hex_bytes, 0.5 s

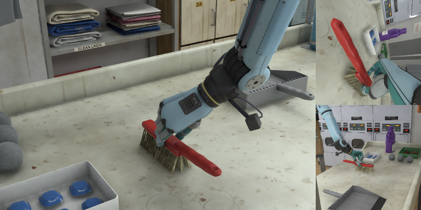R 19 485 821, -29 83 48, -86 0 -52, 18, tips 15 23 124, 16 69 125, 6 44 72, -10 40 64, -21 39 58. Camera 1364, -1 44 90, 100 2 0

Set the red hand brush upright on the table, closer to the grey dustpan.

6E77D06F3800800800F7B80B80C7FC80A7E87FD8028027C78027FD7C58028027D2
